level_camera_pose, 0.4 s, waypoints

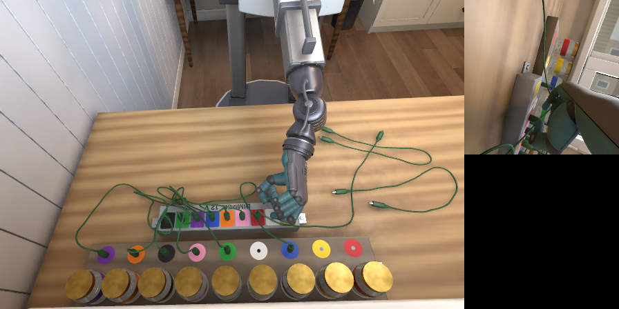R 42 526 207, -80 46 -39, 44 -1 -90, 8, tips 17 29 104, 18 67 105, 7 36 87, -8 31 78, -18 32 70. Base. Camera 582, -4 83 56, 100 5 0
R511631302420546461544499410008t500500500i500500500m500500500r500500500l500500500 B500500500

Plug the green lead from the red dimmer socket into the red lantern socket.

R512629302420546461544500410007l500500501
